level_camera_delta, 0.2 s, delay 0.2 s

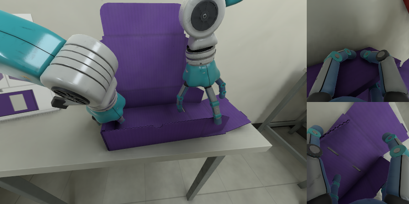R 139 211 272, 26 96 3, 16 -2 -99, 126, tips 0 -79 119, 63 0 125, 0 82 117, -63 0 125. L -121 245 255, -15 84 52, -75 -44 49, 14, tips 0 16 123, 14 0 123, 0 -11 122, -10 0 122. Base. Head -6 38. Camera 273, 0 62 79, 100 0 0

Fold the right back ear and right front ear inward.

R491501498500500500490t500515506i481500500m500481508r519500500 L501508500503499501487t500491495i487500494m500512494r511500494
